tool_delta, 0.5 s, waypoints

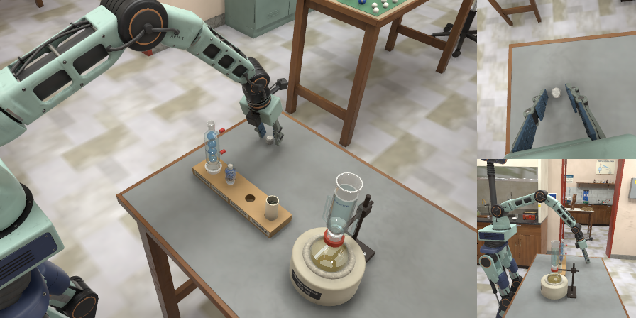R 95 801 926, 22 93 31, 81 0 -58, 46. Camera 837, 0 70 72, 100 0 0

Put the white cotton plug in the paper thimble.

R500500499500500500475
